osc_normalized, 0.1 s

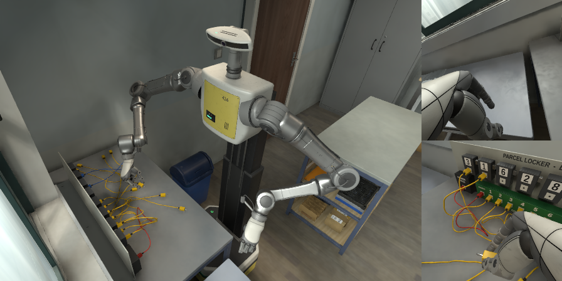R 455 -218 121, -39 39 -83, 91 26 -31, 4, tips 16 36 134, 18 63 136, 7 48 68, -11 47 60. L 301 369 118, 9 -15 -98, -86 -50 0, 18, tips 15 -27 135, 16 -75 136, 7 -47 80, -11 -43 72. Base. Camera 845 701 1146, -55 -57 -61, -74 67 4

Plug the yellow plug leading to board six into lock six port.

[0.032, 0.021, 0.013, -0.006, 0.023, -0.114, 1.00, 0.000, 0.000, 0.000, 0.000, 0.000, 0.000, 0.000, 0.000, 0.000, 0.000, 0.000, 0.000, 0.000, 0.000, 0.000, 0.000, 0.000, 0.000, 0.66, 0.000, 0.000, 0.000, 0.000, 0.000, 0.000, 0.000, 0.000, 0.000, 0.000, 0.000, 0.000, 0.000, 0.000, 0.000]
